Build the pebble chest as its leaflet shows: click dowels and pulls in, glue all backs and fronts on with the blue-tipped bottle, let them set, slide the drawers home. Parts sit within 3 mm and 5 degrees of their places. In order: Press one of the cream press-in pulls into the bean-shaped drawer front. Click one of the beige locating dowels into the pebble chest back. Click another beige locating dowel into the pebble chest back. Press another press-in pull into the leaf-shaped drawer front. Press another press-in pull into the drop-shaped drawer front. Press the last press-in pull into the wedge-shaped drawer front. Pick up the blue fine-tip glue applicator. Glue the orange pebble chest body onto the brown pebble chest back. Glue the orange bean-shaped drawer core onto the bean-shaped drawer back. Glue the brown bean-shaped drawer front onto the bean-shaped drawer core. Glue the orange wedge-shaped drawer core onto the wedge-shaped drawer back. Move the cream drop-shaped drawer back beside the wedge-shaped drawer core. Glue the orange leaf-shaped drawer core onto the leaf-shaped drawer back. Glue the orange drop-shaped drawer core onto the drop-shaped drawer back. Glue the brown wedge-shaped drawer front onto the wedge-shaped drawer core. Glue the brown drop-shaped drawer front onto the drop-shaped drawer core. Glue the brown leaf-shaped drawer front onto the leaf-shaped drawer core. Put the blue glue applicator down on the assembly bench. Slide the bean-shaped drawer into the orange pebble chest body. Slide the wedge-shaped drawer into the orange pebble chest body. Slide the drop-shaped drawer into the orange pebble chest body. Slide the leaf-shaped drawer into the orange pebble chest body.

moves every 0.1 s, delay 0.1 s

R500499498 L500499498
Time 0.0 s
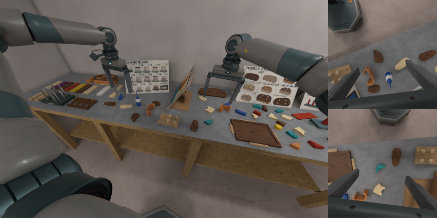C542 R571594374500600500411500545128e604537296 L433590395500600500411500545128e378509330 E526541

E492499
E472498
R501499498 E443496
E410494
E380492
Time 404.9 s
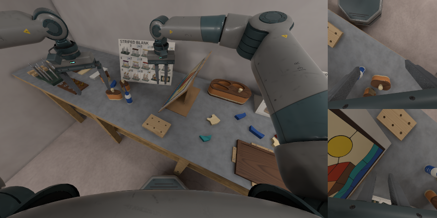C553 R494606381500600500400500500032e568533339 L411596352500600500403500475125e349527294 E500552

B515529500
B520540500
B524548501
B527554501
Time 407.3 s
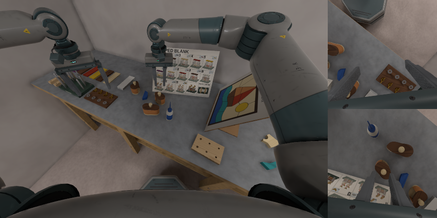C553 R489609374500600500400500500036e565534339 L412596352500600500409500458125e349527294 E500552

R465520452 L500499499500454500500
R474515462 L501499499500457500500
R482511472 L502499499500463500500
R491506484 L502498499500472501500
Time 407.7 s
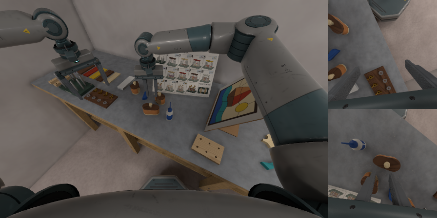C553 R479615361501600500400501500036e560535340 L412596352501600499435500424125e350526294 E500552

L502499499500480501500
R499500497
L501499499
hold
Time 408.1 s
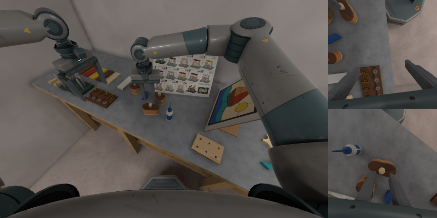C553 R476617358500600500400500500036e558536340 L412596352500600499458499409125e350525294 E500552

hold
hold
hold
R502511498
R503523498
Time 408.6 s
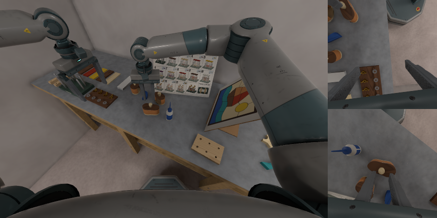C553 R476617358500600500400500500036e558536340 L412596352500600499459499409125e350525294 E500552

R503534498
R503537499
R502533499
R501526498e497514501
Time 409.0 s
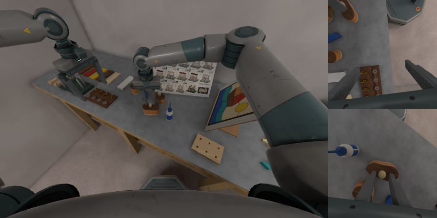C553 R476627358500600499400500500036e558542341 L412596352500600499459499409125e350525294 E500552

R501516498 Le501499501
hold
R501502499
hold
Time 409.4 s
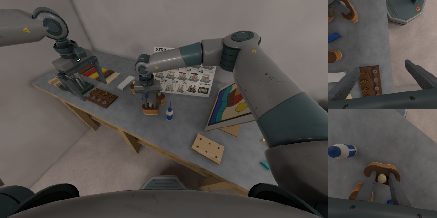C553 R476632357500600500400500500036e557544341 L412596352500600499459500409125e350525294 E500552

hold
R502500499500500500464
hold
hold
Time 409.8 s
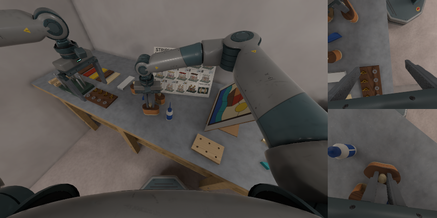C552 R476633358500600500400500500021e558544341 L412596352500600499459499409125e350525294 E500552

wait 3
R501488499
R502474499
R506452500500501500500
R513437500500503500500
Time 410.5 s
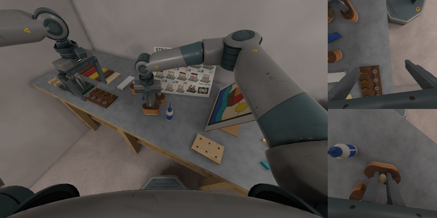C553 R477630357500600500400500500020e558543341 L412596352500600499459499409125e350525294 E500552

R526428501500508500500
R539428503500512500500
R555438505500517500500
R568452506499521499500
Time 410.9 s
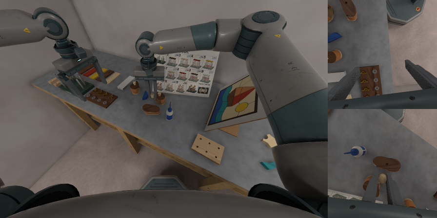C553 R483610358500600500400500507020e565531339 L412596352500600499459500409125e350525294 E500552

R578472507499524499500e564482482
R580488507499525500500
R570506506500522500500
R554517504500517500500
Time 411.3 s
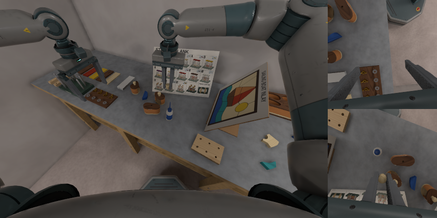C553 R505598360500600500405500531020e585524333 L412596352500600499459500409125e350525294 E500552

R533523502500510499500
R516521500
R506515499
hold
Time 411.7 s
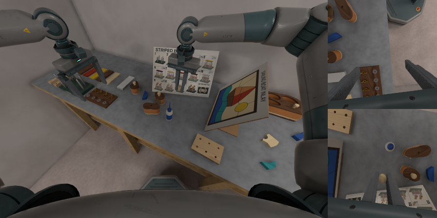C553 R518605362500600500410500545020e596528330 L411596352500600499459499409125e350525294 E500552

hold
hold
hold
R489503498500496500500
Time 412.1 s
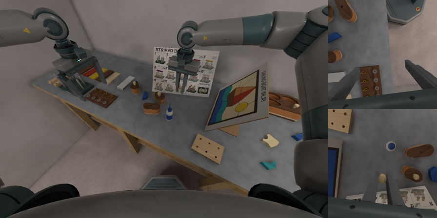C553 R519606362501600500411501545020e597528330 L411596352500600499459499409125e350525294 E500552

R476508497500492500500
R456515496500486500500e461508516
R441520495500481500500e445512520
R430524494500477501500e435517521
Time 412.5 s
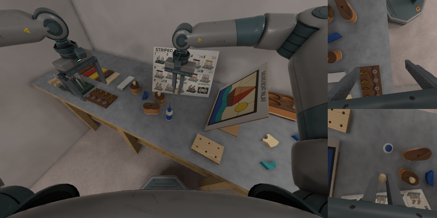C552 R512608361501600499408501539020e591529332 L411596352500600499459499409125e350525294 E500552

R426525493501476501500e431520519
R432523493501477501500e438519514
R442520493501480501500
R457514495501485501500
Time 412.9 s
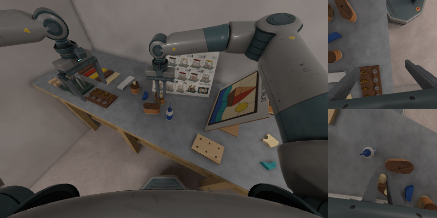C553 R490616360501600499401501514020e571534338 L412596352500600499459499409125e350525294 E500552

R470510496501490501500
R483505498
R493502498500497501500
hold
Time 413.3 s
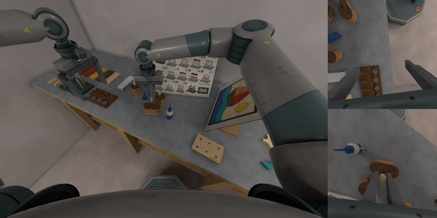C553 R478620359501600500400501500020e560538340 L412596352500600499459499409125e350525294 E500552

hold
hold
R501508499
R500517499
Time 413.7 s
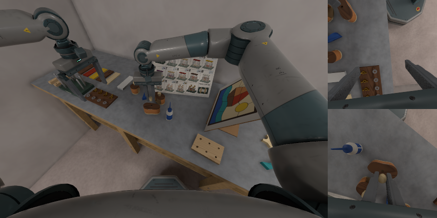C553 R478621359500600500400500499020e560538340 L412596352500600499459499409125e350525294 E500552

R501524498
R501525499
R501521499
R501517498
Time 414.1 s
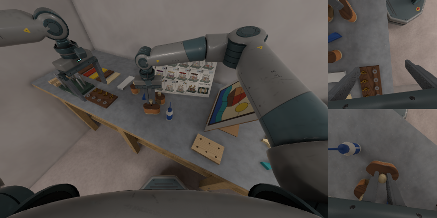C553 R478627359500600500400500499020e559542341 L412596352500600499459499409125e350525294 E500552

R501512499
R501509499
R501506499
hold
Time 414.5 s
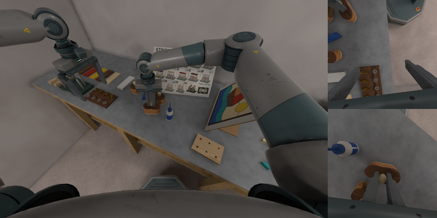C553 R478632359500600500400500499020e559545341 L412596352500600499459499409125e350525294 E500552

hold
R501501499500500500510
R501501499500500500508
hold
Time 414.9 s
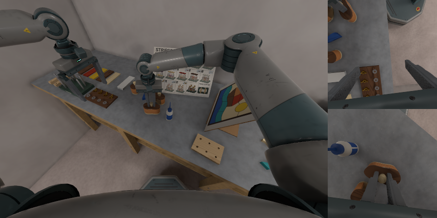C552 R478633359500600500400500499030e559546341 L412596352500600499459500409125e350525294 E500552

hold
R501499499
R501495499
R501490499500500500472
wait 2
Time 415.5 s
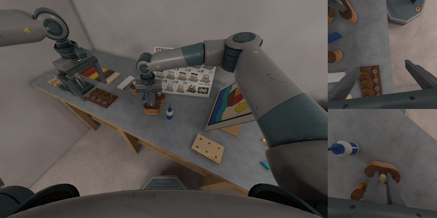C553 R478631359500600500400500499020e559545341 L412596352500600499459499409125e350525294 E500552

R501497498
hold
R501501499
R501505499
R501507499
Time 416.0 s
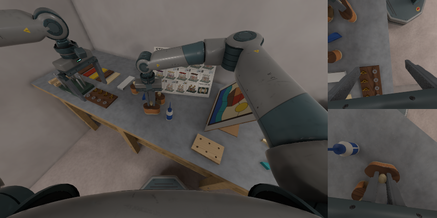C553 R478630359500600500400500499020e559544341 L412596352500600499459499409125e350525294 E500552

R501507499
hold
R501501499
R501496499
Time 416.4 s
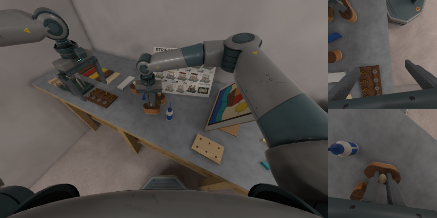C553 R478632359500600500400500499020e559546341 L412596352500600499459499409125e350525294 E500552

R501492499
hold
hold
R501497498
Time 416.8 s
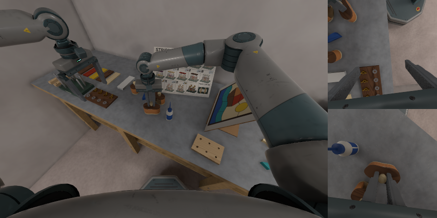C553 R478631359500600500400500499020e559545341 L412596352500600499459499409125e350525294 E500552

hold
hold
hold
R501501499
R501504499
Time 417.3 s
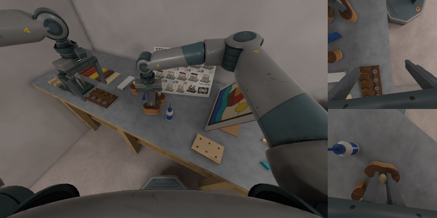C553 R478631359500600500400500499020e559545341 L412596352500600499459499409125e350525294 E500552

R501506499
R501506499
hold
hold
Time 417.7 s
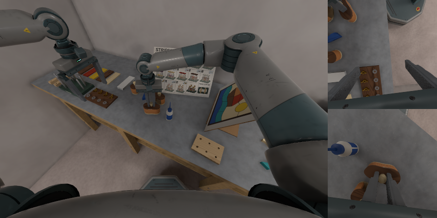C553 R478632359500600500400500499020e559546341 L412596352500600499459500409125e350525294 E500552

hold
R501500499500500500510
hold
hold
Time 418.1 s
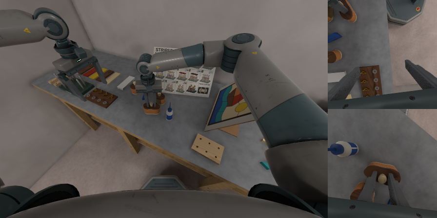C553 R478633359500600500400500499030e559546341 L412596352500600499459499409125e350525294 E500552

hold
R501497499
R501492499
R501490499
R501491499
hold
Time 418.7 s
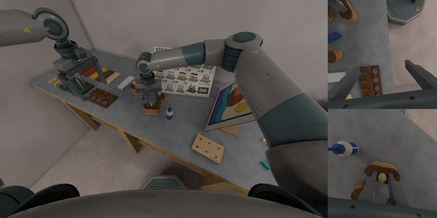C553 R478631359500600500400500499030e559545341 L412596352500600499459499409125e350525294 E500552

hold
hold
R501499499500500500470
hold
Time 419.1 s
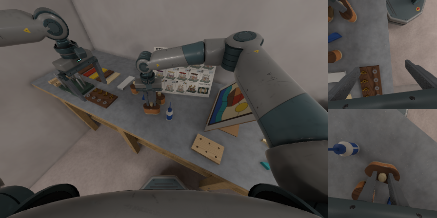C553 R478630359500600500400500499028e559544341 L412596352500600499459499409125e350525294 E500552

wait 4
R501501499
R501504499
R501506499
R501508499
R501509499
hold
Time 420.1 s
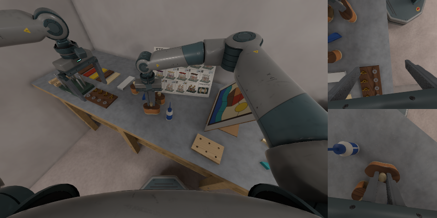C552 R478630359500600500400500499020e559545341 L412596353500600500459500409125e350525294 E500552

R501506499
R501502499
R501499499
hold
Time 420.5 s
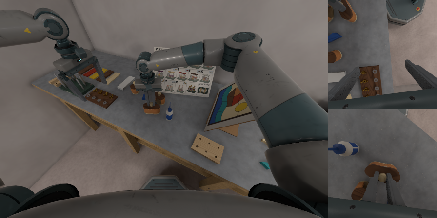C552 R478631359500600500400500499020e559545341 L412596353500600499459499409125e350525295 E500552

hold
hold
R501499498500500500510
hold
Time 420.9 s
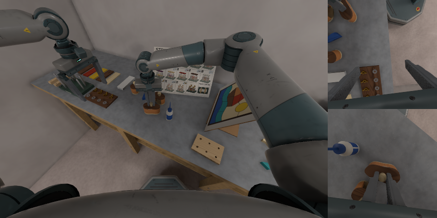C553 R478630359500600500400500499030e559545341 L412596352500600499459499409125e350525294 E500552

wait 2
R501500499
R501503499
R501506499e498502500
R501506499
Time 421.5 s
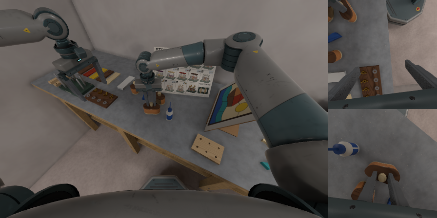C553 R478631359500600499400500499030e559545341 L412596352500600499459499409125e350525294 E500552

hold
hold
hold
R501499499501500500470
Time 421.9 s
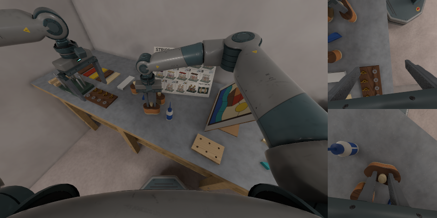C553 R478632359500600499400500499030e558545341 L412596352500600499459499409125e350525294 E500552

hold
hold
hold
hold
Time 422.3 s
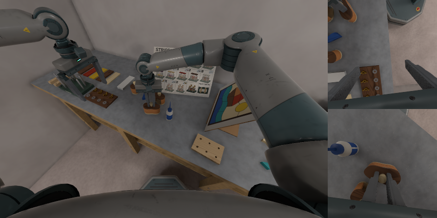C553 R478632359501600500400501499020e558545341 L412596352500600499459499409125e350525294 E500552

hold
R501495499
R501491499
R501490499
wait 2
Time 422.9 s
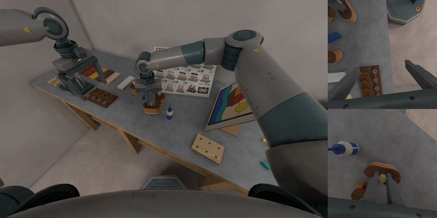C553 R478630359501600500400501499020e559544341 L412596352500600499459499409125e350525294 E500552

hold
R501498499
hold
R501492499
R501481499
R503466499500501501500
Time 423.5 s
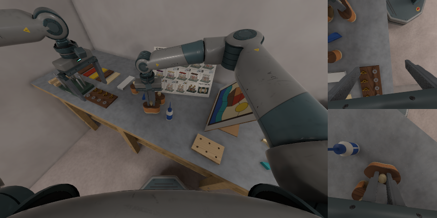C553 R478630359501600500400501499020e559543341 L412596352500600499459499409125e350525294 E500552

R507453499500502501500
R515443500499505500500
R526435502500508500500
R541437503499513500500
